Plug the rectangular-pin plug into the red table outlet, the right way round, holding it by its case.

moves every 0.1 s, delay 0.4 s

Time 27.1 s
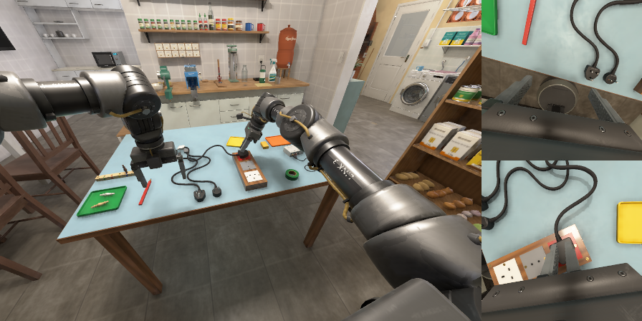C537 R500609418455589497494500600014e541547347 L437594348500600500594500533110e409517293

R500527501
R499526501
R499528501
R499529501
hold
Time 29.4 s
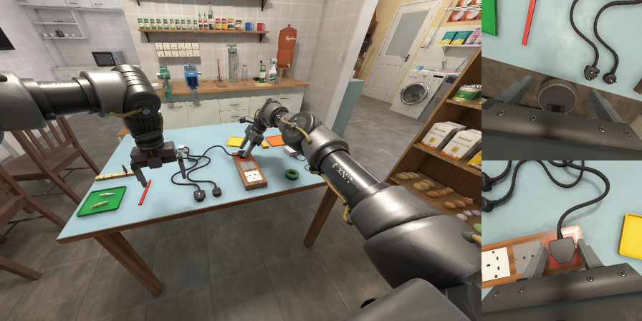C537 R501612418450586493474493596059e543552348 L437594348500600500594500533110e409516293

hold
hold
R500500500500500500496
hold
R501500500500500500496
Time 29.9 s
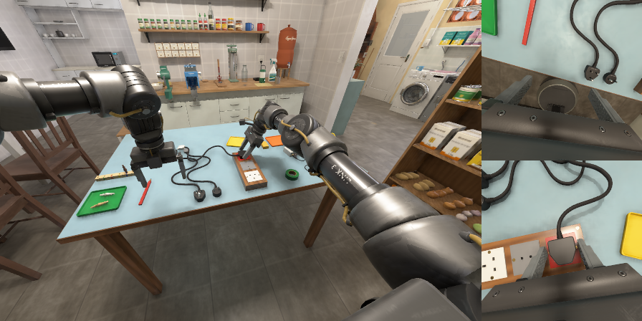C537 R501614418450587493474493596059e543553348 L437594348500600500594500533110e409517293

hold
hold
R500500499500500500496
R500499500
R500497500
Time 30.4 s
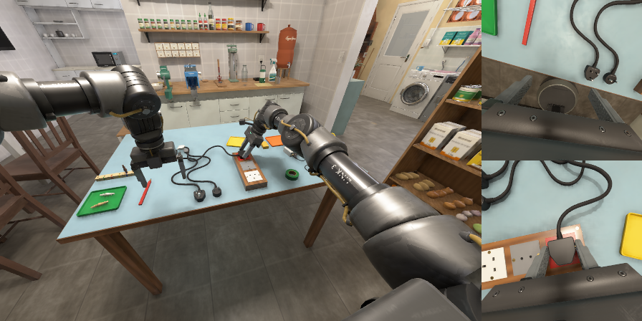C537 R501614418450587493474493596050e543553348 L437594348500600500594500533110e409517293

hold
R501496499
R501495499
hold
hold
R501497500500500500530
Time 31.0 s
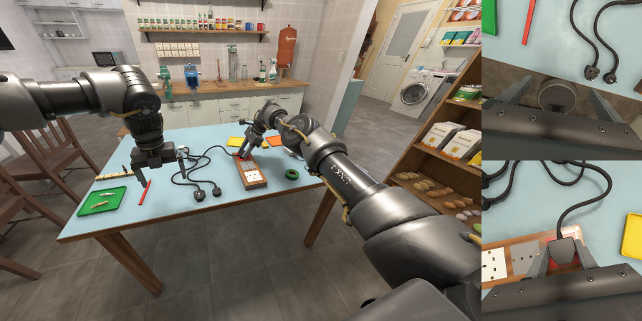C537 R501614418450587493474493596049e543553348 L437594348500600500594500533110e409517292

R500499500
hold
R501499499
R501496499
R501489500
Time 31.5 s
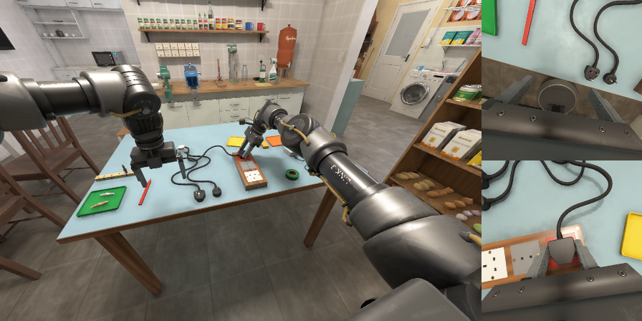C537 R501614418451587492474494596049e543553348 L437594348500600500594500533110e409516292

R503477498
R506467495
R511458491
R515456488
R515460489
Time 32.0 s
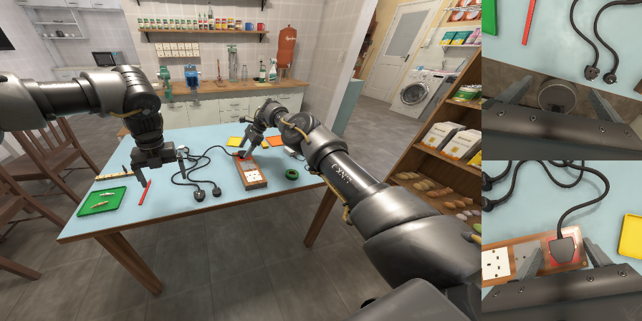C537 R501610418451587492474494596079e543552348 L437594348500600500594500533110e409517292

R511468491
R506482494
hold
hold
hold
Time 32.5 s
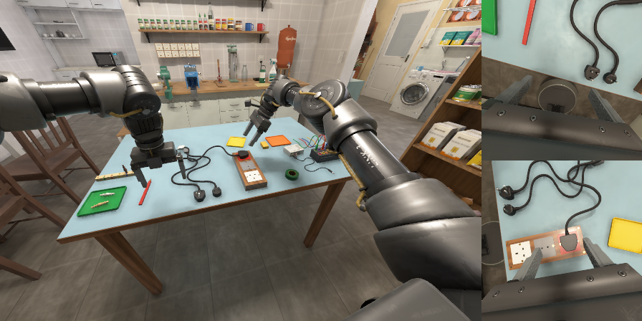C537 R507589413450587493474493596079e553531345 L437594348500600500594500533110e409517293

hold
hold
hold
hold
hold
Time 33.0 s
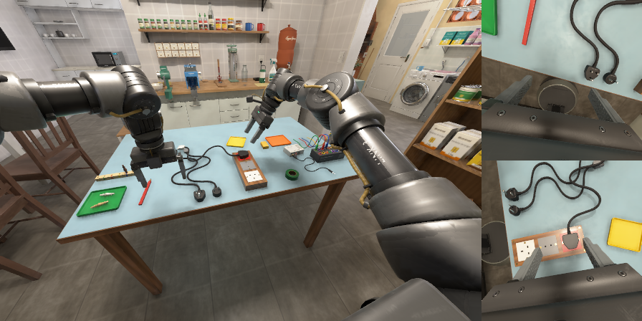C537 R508588413451587492474494596079e553530345 L437594348500600500594500533110e409517293

hold
hold
hold
hold
hold
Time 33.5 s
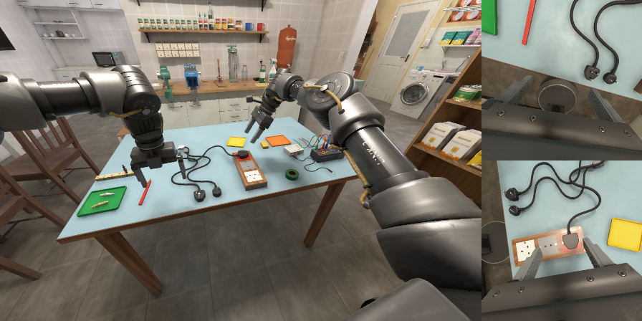C537 R508588413451587492474494596079e553530345 L437594348500600500594500533110e409517293

done
